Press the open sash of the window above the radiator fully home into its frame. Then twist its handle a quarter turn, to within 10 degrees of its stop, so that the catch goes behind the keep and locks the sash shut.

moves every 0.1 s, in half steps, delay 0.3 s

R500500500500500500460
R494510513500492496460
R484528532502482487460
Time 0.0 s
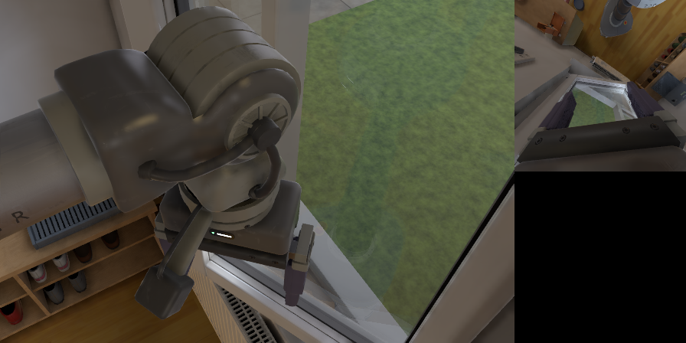C551 R499603301500600500403500525094e429551254

R471548555504468478500
R459564573505456471466
R449572584507450468500
R447576590508448466500
R446576591509446464500
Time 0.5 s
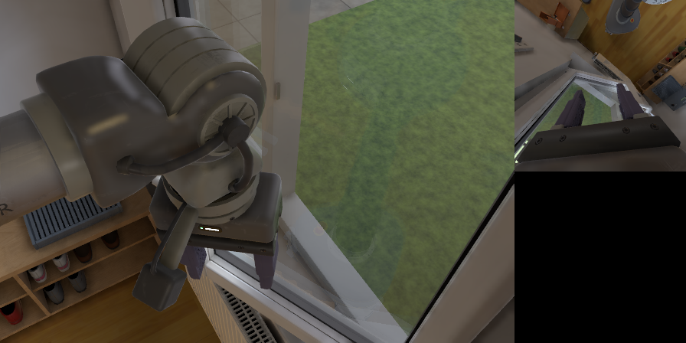C551 R496608306507600501401507515054e426551254

R445576593509446464500
R445574593509444464500
R445574593508446466500
R448576595508446466500
R452580597508446466500
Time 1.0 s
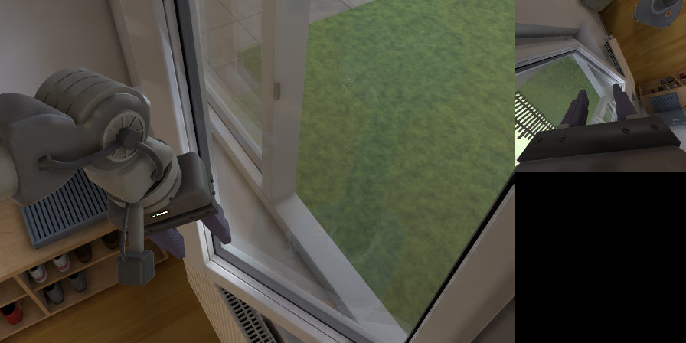C551 R485625326531594514409533476046e417549253

R456582597508446466500
R463584598509444464500
R470582592507448468500
R477578582508452470500
R485560562506464479500
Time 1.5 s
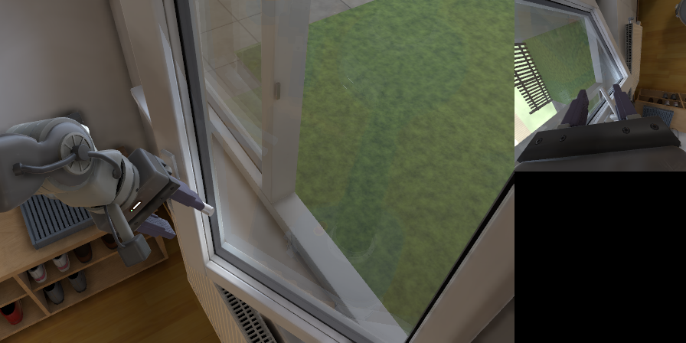C551 R476641346544584532434555448046e418550260

R489536535
hold
hold
hold
hold
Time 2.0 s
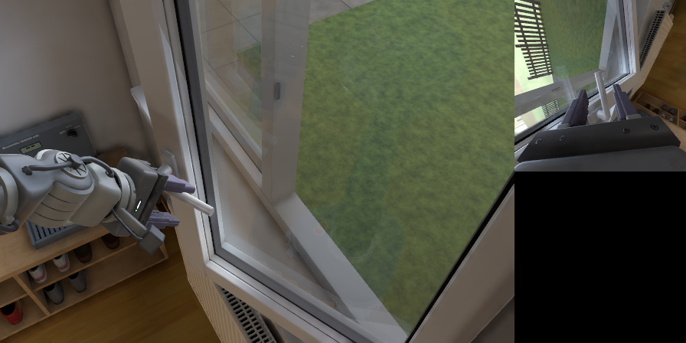C551 R473652357546576546456564437046e417554270

R513522513503496504500
R525542526505492507500
R535560537506490510500
R537562543506490510460
R526550533504492509460
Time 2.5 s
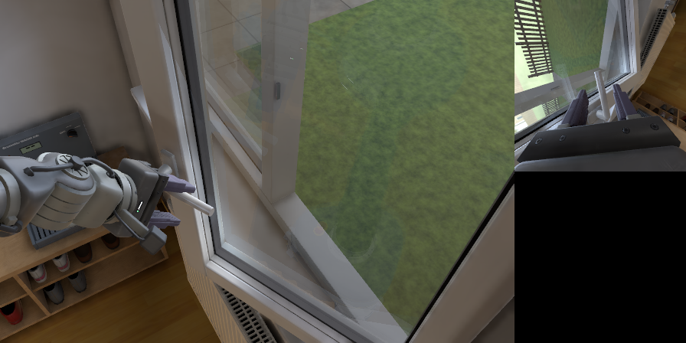C551 R473653358545576547457565437046e417554272

R516532521504494504460
hold
R503504504500500500472
hold
hold
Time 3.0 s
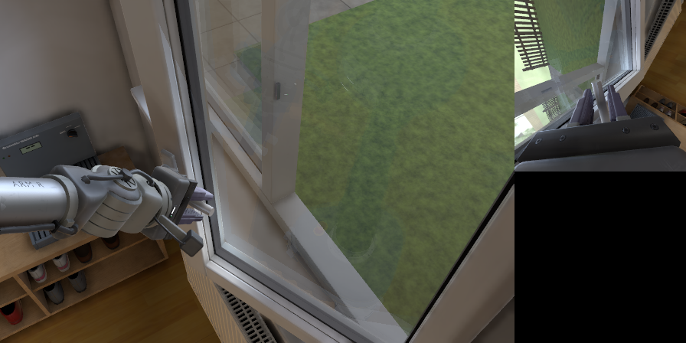C551 R479664365538576552457565437017e423561282

hold
hold
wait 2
R509502518502506501500
R522502537502512501500
R543502566502520501500
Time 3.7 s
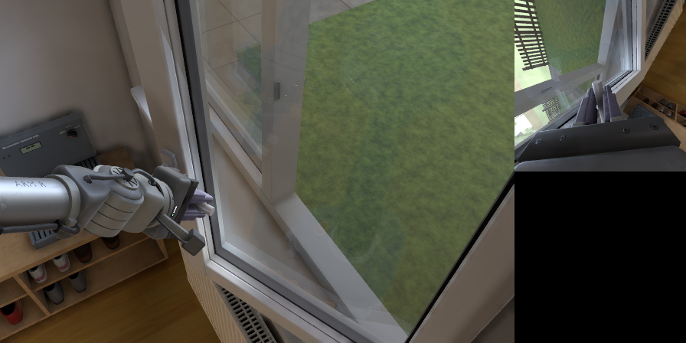C551 R479664365538577552457564437017e424561282

R559502587501528503500
R575502600501532503500
R583502602501534503500
R590502598501534503500
R592502595503532504500
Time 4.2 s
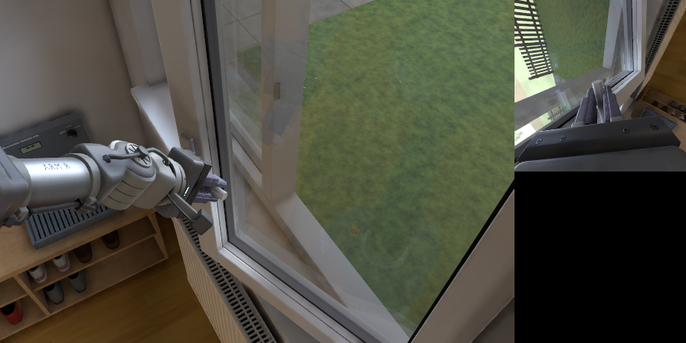C551 R488664377546576546449565443017e433569289

R588502584504530502500
R581502571504526502500
R565502553502522501500
R550502538502516501500
R536502527502512501500
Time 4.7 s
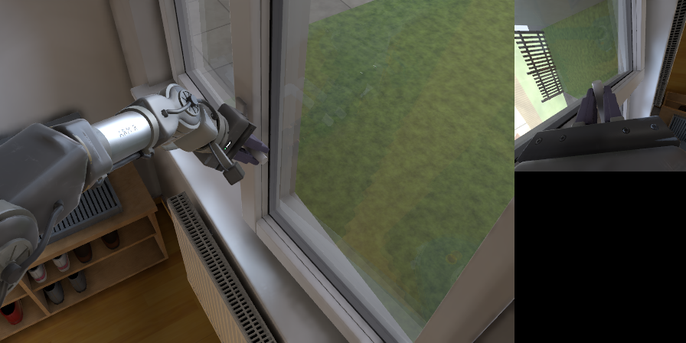C551 R505664395554576535438564455017e442585300

R526502520502508501500
R516502512
hold
hold
hold
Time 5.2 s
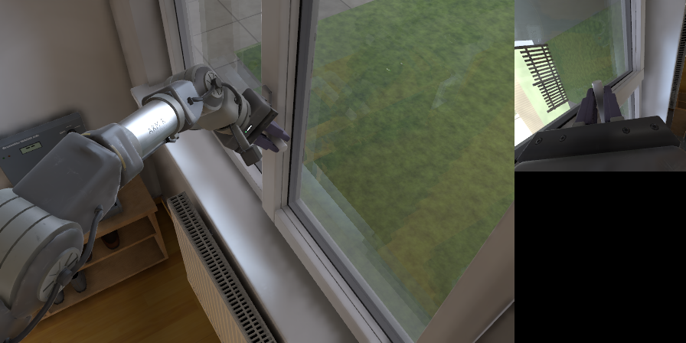C551 R513664400556577530434564460017e446602308

R515502514
hold
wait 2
R513514513519500507500
R509526513532498516500
R506536514544500524500
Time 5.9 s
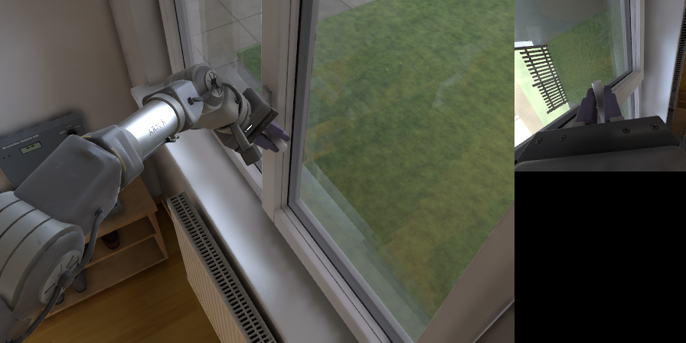C551 R513664400556577529434563460017e446602309

R505544513547502528500
R499552515546502529500
R497558519547502532500
R496556522547502532500
R494554526547502532500
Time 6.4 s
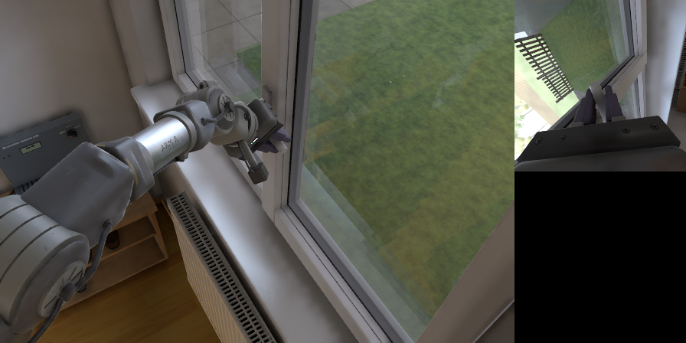C551 R513666402548574548428564474020e450597304

R492552530545502531500
R490550533544502533500
R489548535544502533500
R486546538545502531500
R484542541545502531500
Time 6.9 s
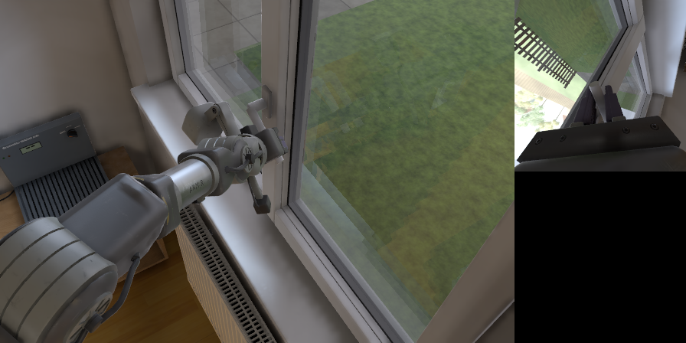C551 R511673405534562570416554493020e457598298

R480540544545502531500
R480536546545502531500
R477532547547500532500
R475528550547500532500e535602493
R472524551547500532500
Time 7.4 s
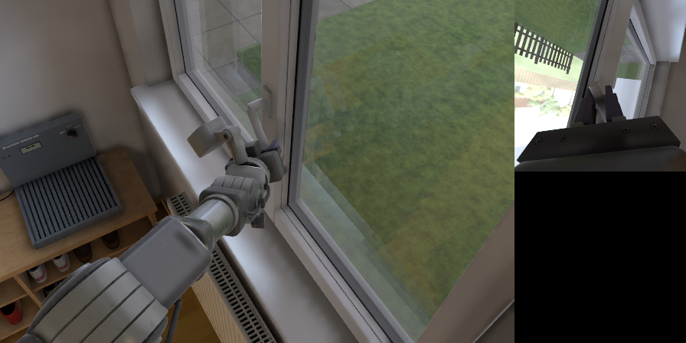C551 R508679411523541588407536508020e470611293

R472518551545500531500
R470514552544500533500
R469510554544500533500
R467504553547500532500
R466500555547498532500
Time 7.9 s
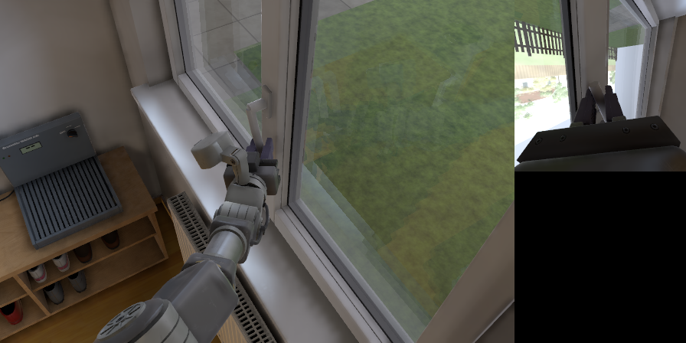C551 R504682417518515597402514516020e475629291

R467496553544498528500
R473494545531498522500
hold
hold
hold
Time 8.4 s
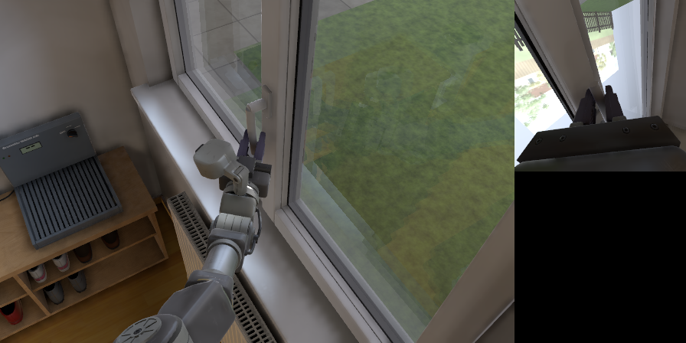C551 R500682423517490598402492517020e473644295

hold
R495498511
R501498503503498504512
R504500502
hold
R500500504
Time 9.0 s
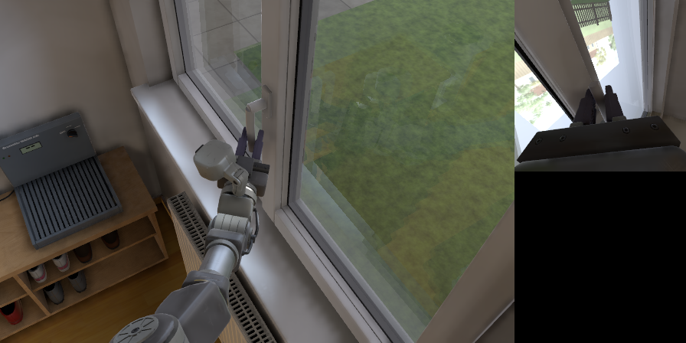C551 R500682424518486597402489516020e471648296

R501500503
R503498499
R500496491
R496500471
R487504449500500500540
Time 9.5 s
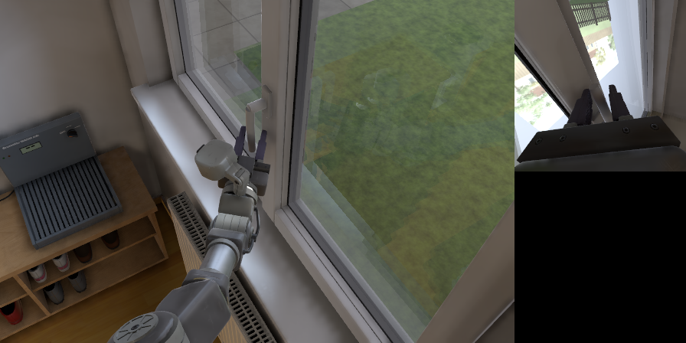C551 R500683425517486598402488515032e471648296

R477510424499500502540
R467510405500500500540e557468421
R456510400500498500522e554472418
R447510400
R442508409
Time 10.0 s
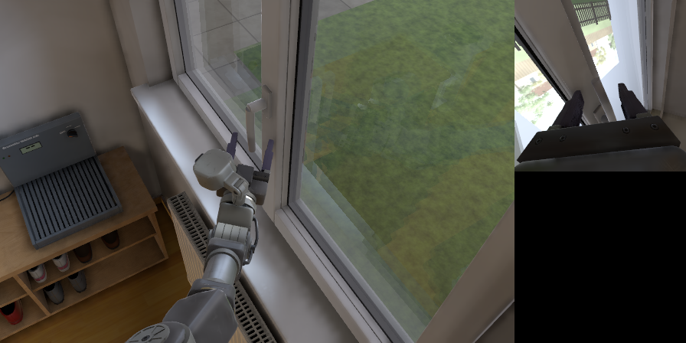C551 R498684416518486597402487516082e478644287

R444506423
R459504448
hold
hold
hold
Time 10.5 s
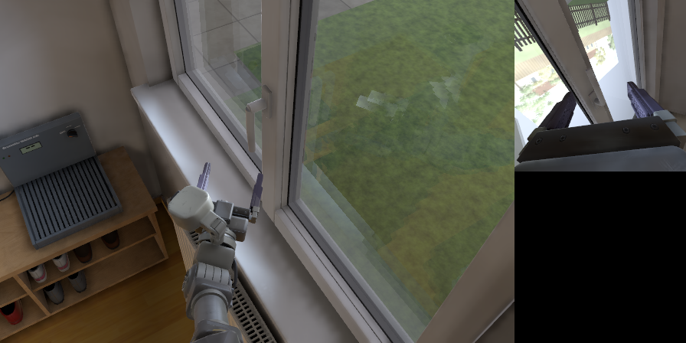C551 R489685399517486597402487515094e485640276

hold
hold
hold
hold
hold
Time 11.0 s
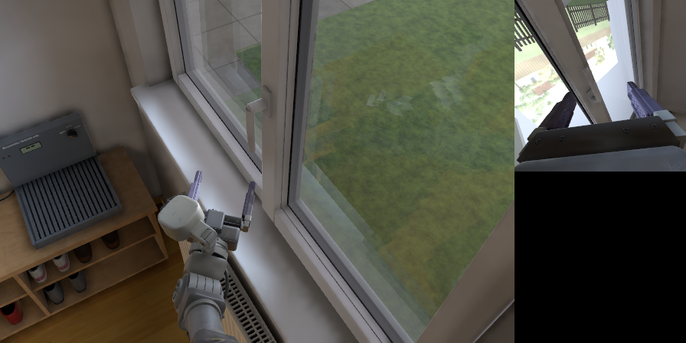C551 R487686395517486598402487515094e486639274

hold
hold
hold
hold
hold
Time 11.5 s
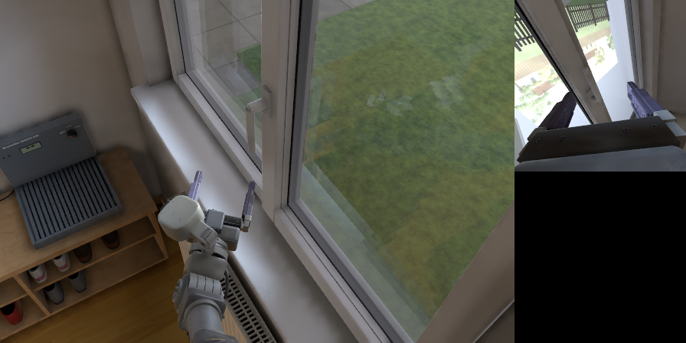C551 R487686395517486598402487515094e486639274

done
